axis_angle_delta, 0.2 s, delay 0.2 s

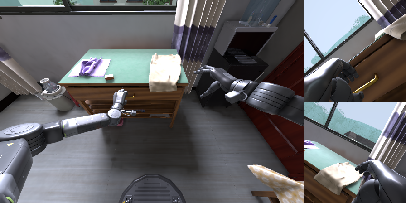R 533 -219 329, 48 35 -80, 81 16 56, 96, tips 15 -10 124, 21 104 125, 4 104 126, -13 105 121, -28 103 103. L 664 188 95, 69 0 -73, -73 0 -69, 34, tips 15 -22 124, 21 -71 125, 4 -71 125, -12 -72 122, -27 -74 109. Base. Head 0 39. Camera 169 -1 631, 65 0 -76, 0 -100 0

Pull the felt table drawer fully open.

right position: 0.0 0.0 0.0; rotation: -0.32 0.95 -0.04 0.1; thumb: 0.0 0.0 0.0; index: 0.0 0.0 0.0; middle: 0.0 0.0 0.0; ring: 0.0 0.0 0.0; little: 0.0 0.0 0.0
left position: 0.7 0.0 -0.6; gripper: 3.4; thumb: 0.0 0.0 0.0; index: 0.0 0.0 0.0; middle: 0.0 0.0 0.0; ring: 0.0 0.0 0.0; little: 0.0 0.0 0.0
base: 0.0 0.0 0.0
